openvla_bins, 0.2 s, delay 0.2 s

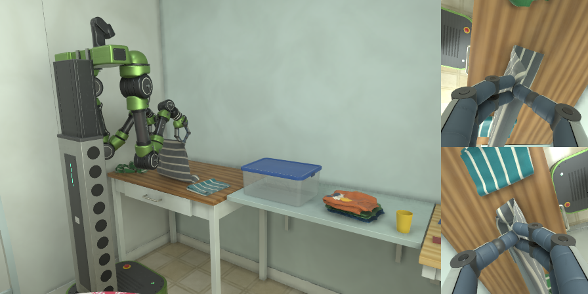R -221 -37 1923, 13 94 31, -83 28 -49, 0, tips 0 -5 141, 12 6 144, -12 7 145. L -432 -68 2104, 13 94 31, 47 -34 82, 0, tips 0 7 141, 12 -8 144, -12 -8 144. Base. Camera 1400, -2 -98 -20

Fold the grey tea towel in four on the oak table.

119 145 120 122 127 135 0 128 128 128 128 128 128 128 128 128 118 145 120 122 127 135 0 128 128 128 128 128 128 128 128 128 128 128 128
